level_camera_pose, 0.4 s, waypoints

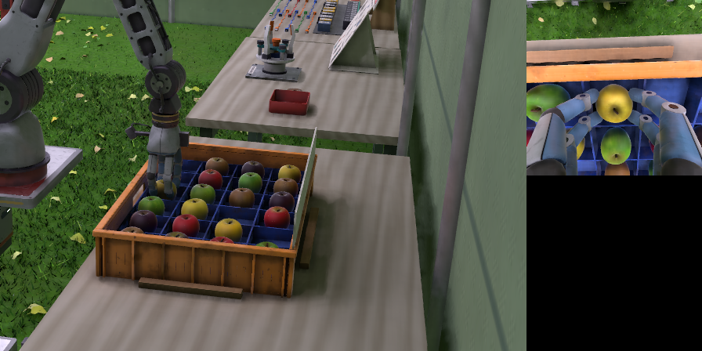R -182 728 1809, 1 100 0, 14 0 99, 40, tips 19 -28 146, 18 28 146, -18 27 146, -18 -25 146. Base. Camera 797, 2 35 93, 100 -6 0
R454682702501600500514500599040t500500500i500500500m500500500r500500500 B500500500

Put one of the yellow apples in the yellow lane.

R454682702501600499514500599027t500499500i500501500m500501500r500499500
